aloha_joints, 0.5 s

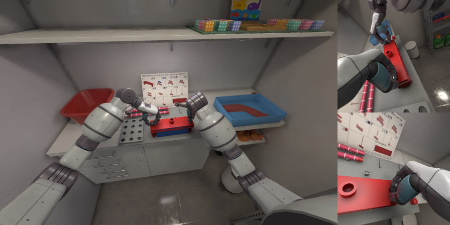R joints 32 26 -21 115 6 -103 48, 649 -237 993, -1 0 -100, 90 -44 -1, 20, tips 20 37 153, 30 80 154, 5 76 154. L joints 49 26 -38 98 69 -85 -37, 641 28 994, 0 1 -100, -14 99 1, 20, tips 22 -36 153, 30 -77 155, 6 -76 154. Torso joints 564. Base. Head -8 42. Camera 119 -11 1550, 73 -10 -67, -14 -99 0
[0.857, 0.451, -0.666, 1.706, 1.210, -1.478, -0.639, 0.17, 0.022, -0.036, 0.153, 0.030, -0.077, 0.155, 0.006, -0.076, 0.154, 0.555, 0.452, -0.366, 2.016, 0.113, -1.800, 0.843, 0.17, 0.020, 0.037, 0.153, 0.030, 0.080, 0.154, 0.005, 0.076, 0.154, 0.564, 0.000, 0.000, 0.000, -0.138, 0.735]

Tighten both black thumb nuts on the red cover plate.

[0.855, 0.450, -0.662, 1.702, 1.220, -1.477, -0.644, 0.05, 0.022, -0.043, 0.151, 0.030, -0.070, 0.153, 0.006, -0.073, 0.153, 0.558, 0.452, -0.372, 2.015, 0.108, -1.805, 0.841, 0.05, 0.023, 0.044, 0.152, 0.029, 0.075, 0.153, 0.006, 0.075, 0.154, 0.564, 0.000, 0.000, 0.000, -0.138, 0.735]
